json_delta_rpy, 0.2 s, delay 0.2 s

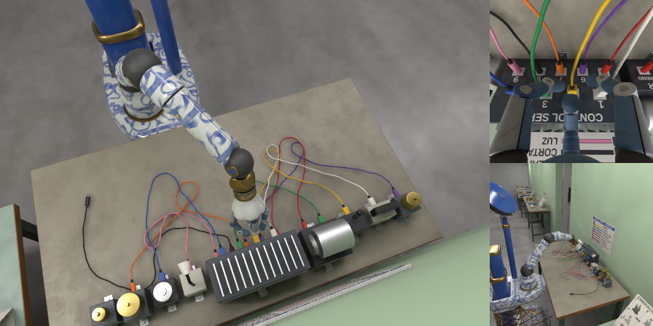R 679 200 100, 54 0 -84, 42 87 27, 33, tips 0 -20 142, 30 17 146, 17 -10 96. Base. Camera 857 83 1086, -37 15 -92, 34 94 2

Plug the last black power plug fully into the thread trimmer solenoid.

{"arm": {"position": {"x": 0.2, "y": 0.0, "z": -0.6}, "grip": 0.21, "thumb": {"thumb_x": 0.0, "thumb_y": 6.3, "thumb_z": -0.5}, "index": {"index_x": -4.0, "index_y": -2.4, "index_z": 0.0}}}
